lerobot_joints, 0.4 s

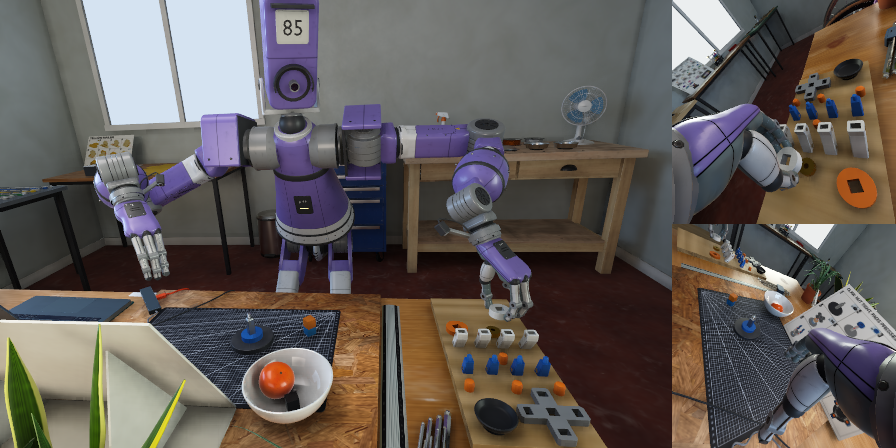R joints 41 62 6 129 82 -83 -8, 416 -258 171, 0 -1 -100, 70 71 -1, 96, tips 15 -12 123, 21 106 124, 4 106 125, -13 107 122. L joints 98 96 -88 120 41 -58 81, 422 469 76, 0 1 -100, -79 -61 0, 32, tips 15 -22 125, 24 -69 125, 7 -68 126, -10 -41 58. Torso joints 359. Base. Camera 1081 223 479, -94 -11 -32, -11 99 -4
{"right_j1.pos": 40.9, "right_j2.pos": 61.6, "right_j3.pos": 5.7, "right_j4.pos": 128.6, "right_j5.pos": 81.5, "right_j6.pos": -82.9, "right_j7.pos": -8.4, "right_grip.pos": 100, "right_thumb_x.pos": 15.1, "right_thumb_y.pos": -12.1, "right_thumb_z.pos": 123.0, "right_index_x.pos": 21.1, "right_index_y.pos": 105.7, "right_index_z.pos": 124.2, "right_middle_x.pos": 4.0, "right_middle_y.pos": 106.4, "right_middle_z.pos": 125.3, "right_ring_x.pos": -12.5, "right_ring_y.pos": 106.8, "right_ring_z.pos": 121.6, "left_j1.pos": 97.8, "left_j2.pos": 96.0, "left_j3.pos": -88.3, "left_j4.pos": 119.9, "left_j5.pos": 41.3, "left_j6.pos": -58.3, "left_j7.pos": 81.1, "left_grip.pos": 33, "left_thumb_x.pos": 15.4, "left_thumb_y.pos": -21.7, "left_thumb_z.pos": 124.6, "left_index_x.pos": 23.7, "left_index_y.pos": -68.7, "left_index_z.pos": 125.5, "left_middle_x.pos": 6.6, "left_middle_y.pos": -67.9, "left_middle_z.pos": 125.8, "left_ring_x.pos": -10.4, "left_ring_y.pos": -41.3, "left_ring_z.pos": 57.7, "t1.pos": 358.6, "forward.pos": 0.0, "left.pos": 0.0, "turn_left.pos": 0.0}

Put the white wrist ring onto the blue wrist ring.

{"right_j1.pos": 40.9, "right_j2.pos": 61.6, "right_j3.pos": 5.7, "right_j4.pos": 128.6, "right_j5.pos": 81.5, "right_j6.pos": -82.9, "right_j7.pos": -8.4, "right_grip.pos": 100, "right_thumb_x.pos": 14.9, "right_thumb_y.pos": -12.0, "right_thumb_z.pos": 123.1, "right_index_x.pos": 21.1, "right_index_y.pos": 105.6, "right_index_z.pos": 124.3, "right_middle_x.pos": 3.9, "right_middle_y.pos": 106.3, "right_middle_z.pos": 125.3, "right_ring_x.pos": -12.6, "right_ring_y.pos": 106.7, "right_ring_z.pos": 121.6, "left_j1.pos": 98.8, "left_j2.pos": 88.8, "left_j3.pos": -83.0, "left_j4.pos": 128.3, "left_j5.pos": 42.3, "left_j6.pos": -68.7, "left_j7.pos": 80.9, "left_grip.pos": 17, "left_thumb_x.pos": 15.4, "left_thumb_y.pos": -32.0, "left_thumb_z.pos": 122.6, "left_index_x.pos": 22.9, "left_index_y.pos": -64.2, "left_index_z.pos": 124.6, "left_middle_x.pos": 5.7, "left_middle_y.pos": -63.0, "left_middle_z.pos": 124.4, "left_ring_x.pos": -10.4, "left_ring_y.pos": -42.2, "left_ring_z.pos": 56.2, "t1.pos": 358.6, "forward.pos": 0.0, "left.pos": 0.0, "turn_left.pos": 0.0}
